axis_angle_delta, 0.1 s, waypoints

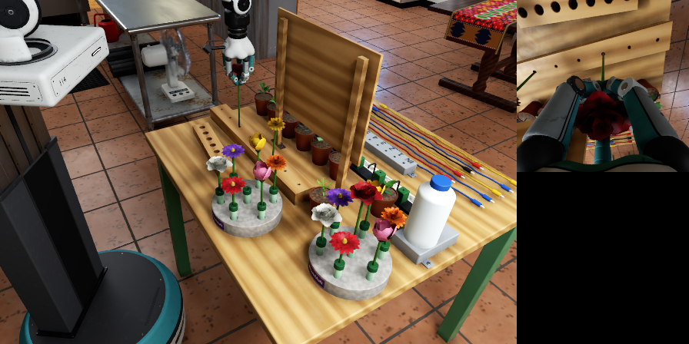R 509 378 1025, 0 1 -100, 55 84 0, 1, tips 0 -9 145, 8 -3 145, 5 6 145, -5 6 146, -8 -3 145. Base. Camera 669 -820 1578, -6 79 -61, 100 8 1

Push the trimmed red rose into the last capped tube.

position: 0.0 -0.1 2.1; rotation: -0.86 0.34 -0.39 0.1; gripper: 0.0; thumb: 0.0 0.7 -0.4; index: -1.3 0.3 -0.8; middle: -0.6 -0.9 -0.6; ring: 0.8 -1.0 -0.8; little: 0.8 0.3 -0.5
base: 0.1 0.0 0.0
